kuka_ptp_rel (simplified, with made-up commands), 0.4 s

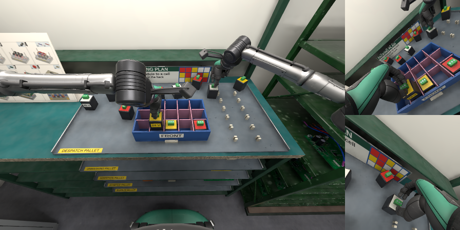R joints 83 40 -78 78 52 -67 50, 659 -216 94, -1 -2 -100, 99 -14 -1, 24, tips 15 27 124, 24 66 125, 6 66 125, -10 40 66, -21 39 60. L joints 98 42 -93 130 53 -87 89, 422 51 136, 2 1 -100, -100 3 -2, 8, tips 14 -35 124, 23 -59 125, 5 -58 126, -10 -43 56, -22 -42 51. Torso joints 271. Base. Head -1 43. Camera 125 -1 462, 66 -1 -75, -1 -100 0

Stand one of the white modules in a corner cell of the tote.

R: PTP_REL {A1 -0.62, A2 0.06, A3 -0.20, A4 -0.04, A5 -0.39, A6 0.69, A7 0.58}
R: GRIP(11.8)
R: SET_thumb({thumb_x 0.1, thumb_y 3.5, thumb_z 0.0})
R: SET_index({index_x -1.0, index_y -6.2, index_z 0.0})
R: SET_middle({middle_x 0.0, middle_y -5.7, middle_z 0.3})
L: PTP_REL {A1 -2.31, A2 -0.63, A3 -4.67, A4 -0.57, A5 -5.58, A6 2.63, A7 2.55}
L: GRIP(0.0)
SET_torso({t1 -2.0})
